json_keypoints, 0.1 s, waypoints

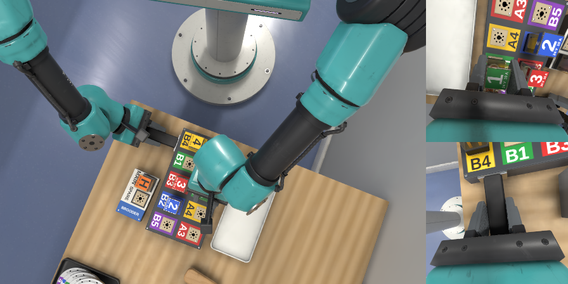R 560 -124 23, 14 71 -70, 98 -20 -1, 30. L 695 35 87, 41 -8 -91, -19 -98 0, 35. Camera 652 43 878, -11 -2 -99, -15 99 0
{"right": {"points": [543.9, -208.4, 106.4, 536.0, -118.7, 23.2, 585.0, -128.7, 22.8]}, "left": {"points": [644.9, 45.0, 195.3, 689.4, 8.2, 86.6, 700.0, 61.8, 86.6]}}

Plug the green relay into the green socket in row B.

{"right": {"points": [544.0, -208.0, 106.1, 550.4, -120.9, 23.1, 570.4, -125.0, 22.9]}, "left": {"points": [632.8, 24.5, 242.7, 684.2, 16.9, 134.1, 683.2, 36.8, 134.0]}}
